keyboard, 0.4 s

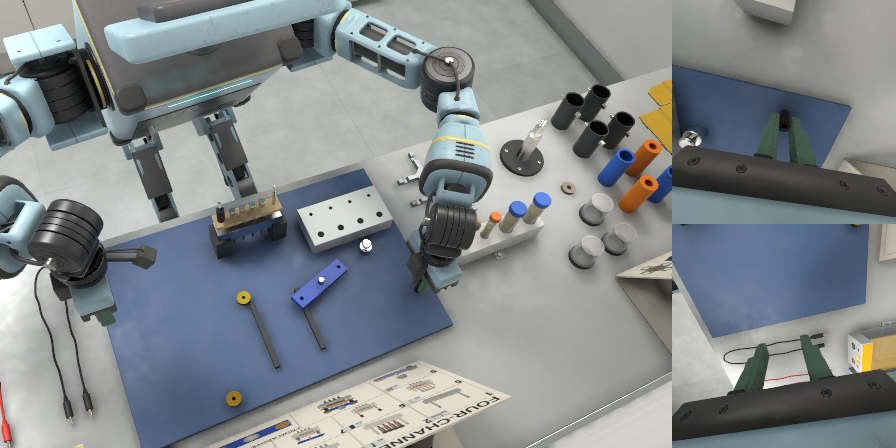R -261 885 378, 0 100 0, 42 0 -91, 42. L 281 1023 512, 0 100 -1, 42 0 -91, 14. Base. Camera 1066, 10 85 52, 99 -11 0

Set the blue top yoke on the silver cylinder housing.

L> a13 r31 w5 x4
